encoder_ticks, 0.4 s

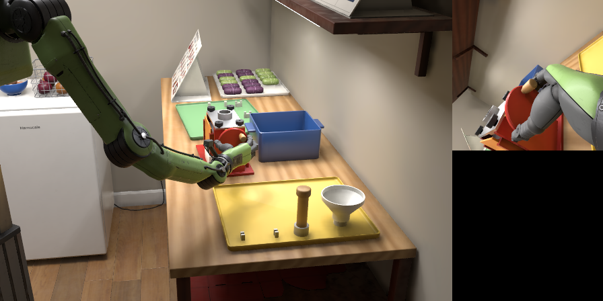R joints -1 33 56 35 122, 531 -424 152, 80 60 -2, 60 -80 1, 88, tips 14 -3 124, 21 99 125, 4 101 125, -13 97 122. Torso joints 898. Base. Camera -785 -1039 763, 82 40 -40, 43 -90 -1
2041,2427,2680,2441,3436,88,14,-3,124,21,99,125,4,101,125,-13,97,122,898,0,0,2048

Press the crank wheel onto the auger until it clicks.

2068,2411,2642,2480,3383,73,17,31,123,20,78,127,4,90,126,-12,93,122,899,0,0,2048
